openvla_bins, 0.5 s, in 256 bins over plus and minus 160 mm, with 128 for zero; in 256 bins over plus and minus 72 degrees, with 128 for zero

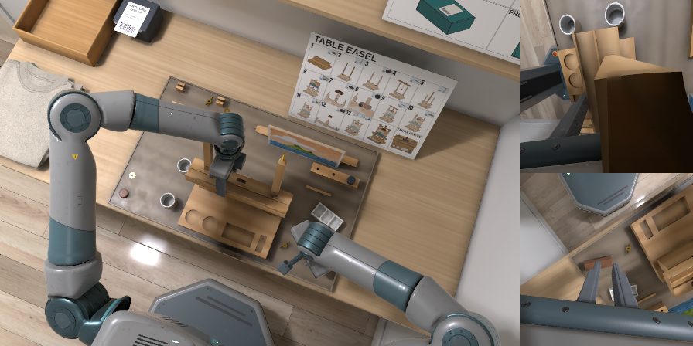R 123 220 1289, 0 28 96, -46 -85 25, 22. L -93 23 1364, -8 47 88, 36 -81 46, 68. Camera 1455, 0 -28 -96

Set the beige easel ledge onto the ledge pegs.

128 128 128 128 128 128 44 128 129 129 129 128 128 171
